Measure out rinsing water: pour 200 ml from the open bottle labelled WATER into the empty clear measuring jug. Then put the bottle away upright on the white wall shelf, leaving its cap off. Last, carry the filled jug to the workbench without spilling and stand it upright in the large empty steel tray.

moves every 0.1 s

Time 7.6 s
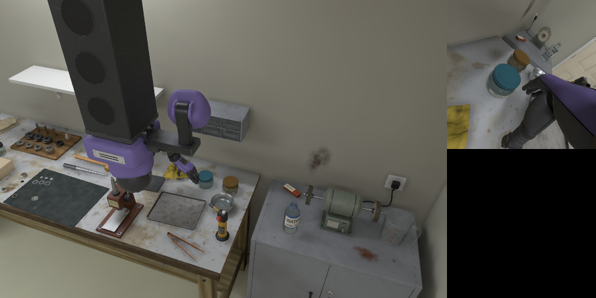C537 R454811595500600500594500466093t515490622i521603619m504605623r487605619l472601598e415726543

hold
R503499502500499500500
R507497506500497500500
R514495512500493499500
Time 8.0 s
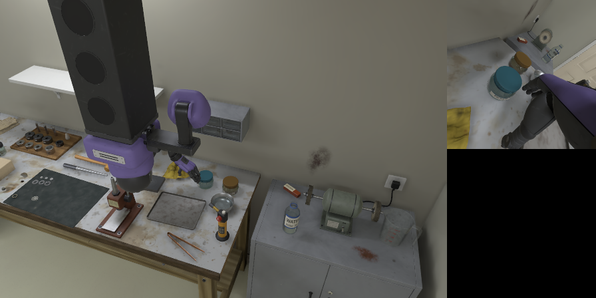C537 R456810597501600500595500469093t515490622i521603619m504605623r487605619l472601598e415725544

R522492518501489498500
R530489523501486497500
R535487526501484495500
R536486526503484493500
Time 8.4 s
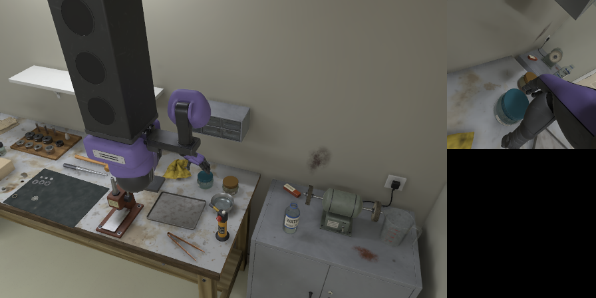C537 R469805607506600502599494490093t515490622i521603619m504605623r487605619l472602598e421728543

R534488521504484491500
R530489517504485489500
R527489512506487488500
R521490504508489487500
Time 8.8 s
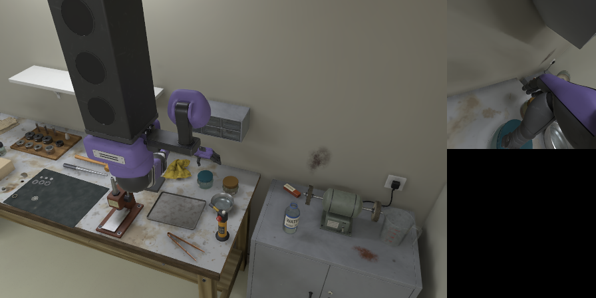C537 R483799614521597512597478510093t515490622i521603619m504605623r487605619l472602598e426740536

R516492494509491486500
R509493486511493486500
R505493475513495486500
R501493465515497488500
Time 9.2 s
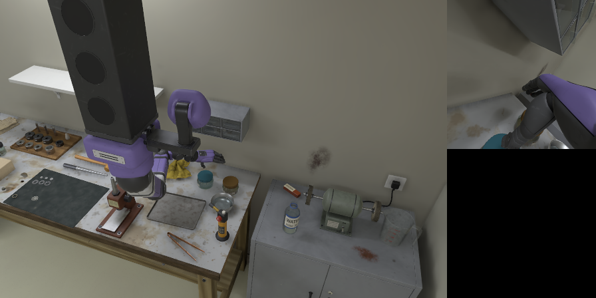C537 R487795607538588530589457514093t515490622i521603619m504605623r487605619l472602598e426759518

R498491458516498490500
R497488452517498492500
R498486448518499493500
R499484447519499495500
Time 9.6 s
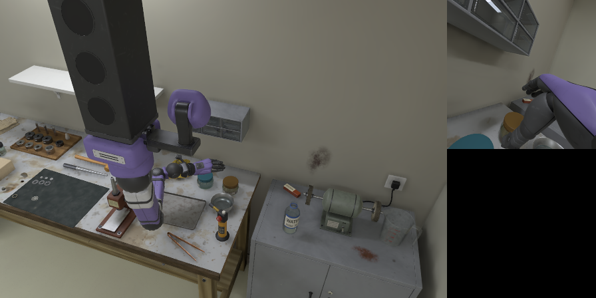C537 R487789587546573551583445503093t515490622i521603619m504605623r487605619l472602598e426774490

R499481449519499497500
R501479449519499498500
R502476452519498498500
R503475454519497499500
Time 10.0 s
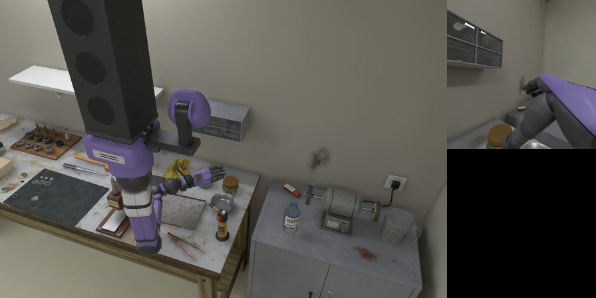C537 R487778567546554570582443490093t515490622i521603619m504605623r487605619l472602598e427779462

R503473458519497500500
R503474462519496501500
R502474468519495502500
R502478474517494502500
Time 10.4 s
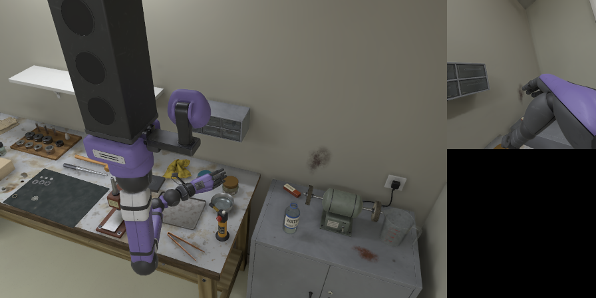C537 R488768553541536584584448481093t515490622i521603619m504605623r487605619l472602598e427777440

R501483481514494502500
R500489488510496502500
R500494494507497502500
R500498497504498501500
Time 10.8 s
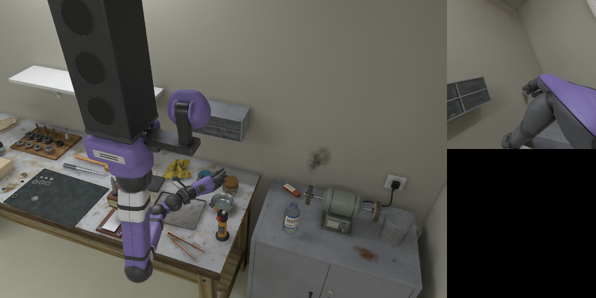C537 R488762547533523591587455480093t515490622i521603619m504605623r487605619l472602598e424775431

R500500498
hold
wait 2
B503500500
B511500500
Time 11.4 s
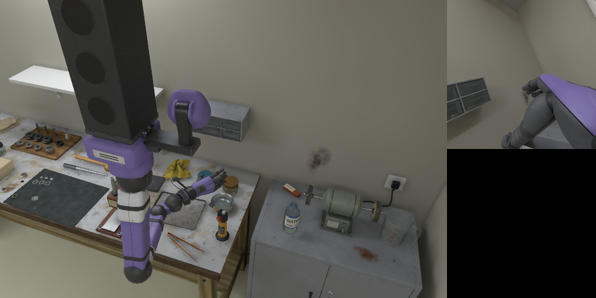C537 R488762547533522592587455480093t515490622i521603619m504605623r487605619l472602598e424774430

B522500500
B532500500
B542500501
B550501501
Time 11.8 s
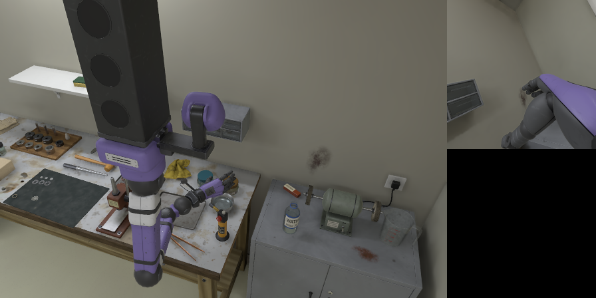C537 R500762543533522592587455479093t515490622i521603619m504605623r487605619l472602598e436774426

B557501501
B562500501
B565500501
B566500500
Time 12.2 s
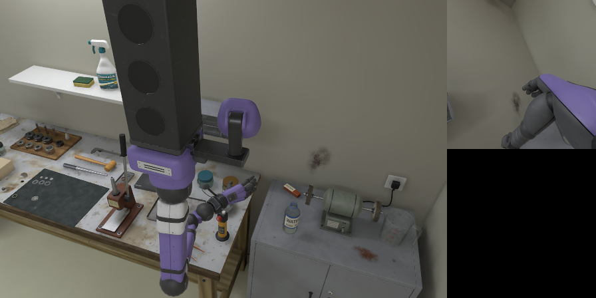C537 R525762534533522592587454480093t515490622i521603619m504605623r487605619l472602598e461774417

B566500500
B564500501
B560500501
B555500501
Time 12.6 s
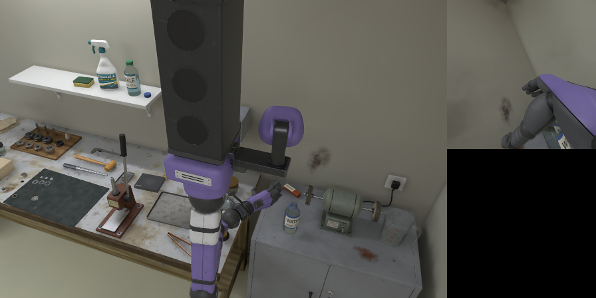C537 R552762525533522592587454480093t515490622i521603619m504605623r487605619l472602598e487774408

B548500501
B539500500
B529500500
B519500500
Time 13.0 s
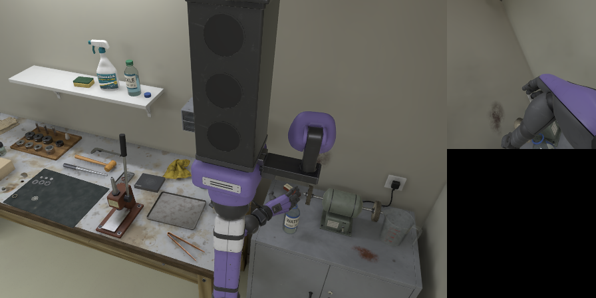C537 R568761519533522592587454480093t515490622i521603619m504605623r487605619l472602598e504774402

B509500500
hold
hold
hold
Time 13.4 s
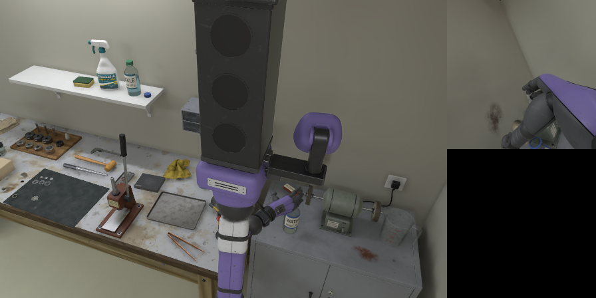C537 R570762518533522592587455480093t515490622i521603619m504605623r487605619l472602598e506774401

hold
R500503495501501500500
R500507489501502500500
R499516481502503501500
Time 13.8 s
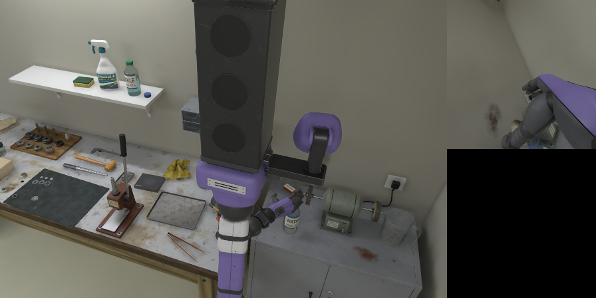C537 R570763516534521592587455478093t515490622i521603619m504605623r487605619l472602598e506774399

R499524476504504502500
R500534472506504505500
R500541473508504507500
R500547477510504510500
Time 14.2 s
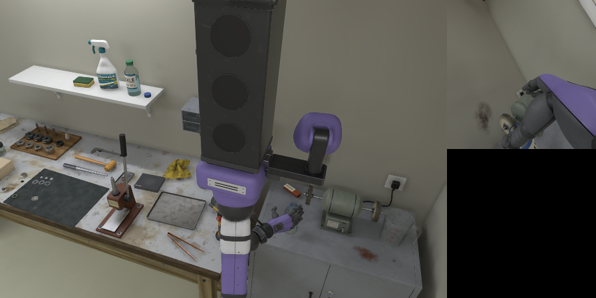C537 R570777504538516591588463470093t515490622i521603619m504605623r487605619l472602598e510771392

R501549483512504512500
R501548488512504512500
R501544493512504512500
R500536496511504511500
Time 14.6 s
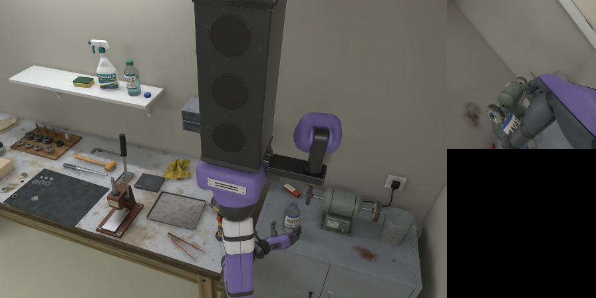C537 R571797499541506591591485460093t515490622i521603619m504605623r487605619l472602598e515773397

R500528498510504510500
R500519499507503507500
R500511500504502504500
R500505499502501502500
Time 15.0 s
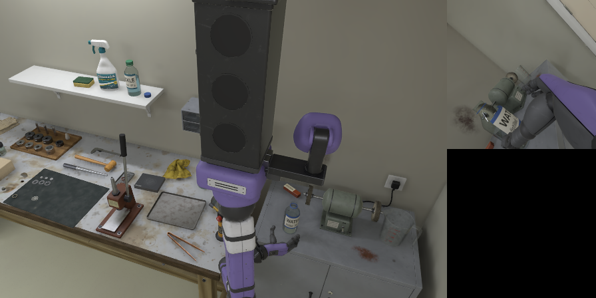C537 R571806498544500590590499456093t515490622i521603619m504605623r487605619l472602598e516775404

R500501500
hold
hold
R502501504
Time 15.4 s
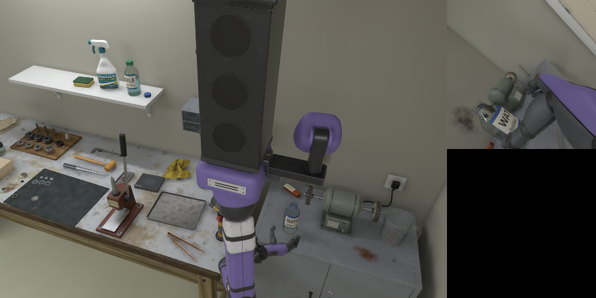C537 R571806498544500590590500456093t515490622i521603619m504605623r487605619l472602598e516775404

R504502509
R507504518
R510507525
R513507531
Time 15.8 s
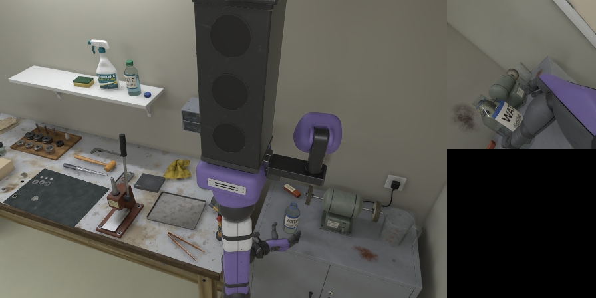C537 R574808507544500590590500456093t515490622i521603619m504605623r487605619l472602598e512777410

R515507533499500501500
R515506532
R514504529
R511502523
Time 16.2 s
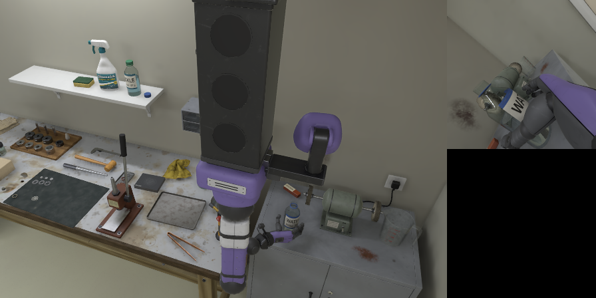C537 R581810520544500590590500456093t515490622i521603619m504605623r487605619l472602598e510779423

R508500518
R505500511
R503500507
R502501503
